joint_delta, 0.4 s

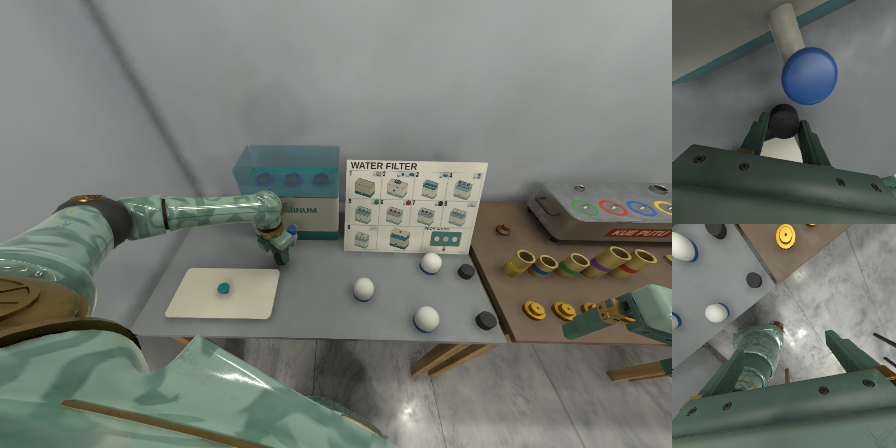R joints 94 72 -88 124 -126 110 -163, 385 -318 270, 0 0 -100, 0 -100 0, 110. L joints 54 59 -75 95 90 -82 47, 433 356 45, 1 0 -100, -23 -97 0, 41. Torso joints 343. Base. Head 24 48. Camera 137 32 638, 61 27 -74, 41 -91 0

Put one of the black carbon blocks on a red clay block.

L599569526614637351582490 B500500500
